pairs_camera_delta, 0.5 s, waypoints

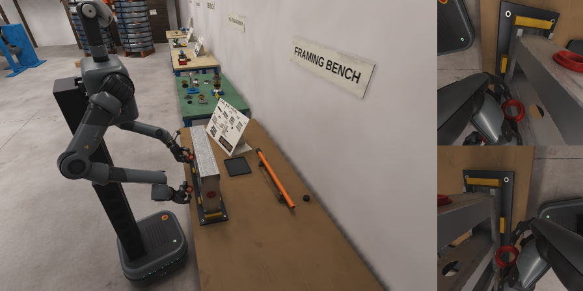R -160 232 1185, 41 -39 82, 7 91 40, 23, tips 17 19 108, 26 73 109, 6 44 67, -13 42 60. L -169 73 1351, 83 26 -50, -1 -88 -48, 24, tips 17 -19 108, 26 -73 109, 6 -45 66, -13 -42 60. Base. Camera 984, -3 -82 -57

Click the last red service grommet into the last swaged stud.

R: position x=+23 y=-26 z=-8 rotation rx=+14.5 ry=+2.2 rz=+9.2 grip=-15 thumb thumb_x=+1 thumb_y=+3 thumb_z=-1 index index_x=+0 index_y=-4 index_z=-2 middle middle_x=+0 middle_y=+0 middle_z=+0 ring ring_x=+0 ring_y=+0 ring_z=+0 | L: grip=-15 thumb thumb_x=+1 thumb_y=-4 thumb_z=-1 index index_x=-1 index_y=+5 index_z=-2 ring ring_x=+0 ring_y=+0 ring_z=+0
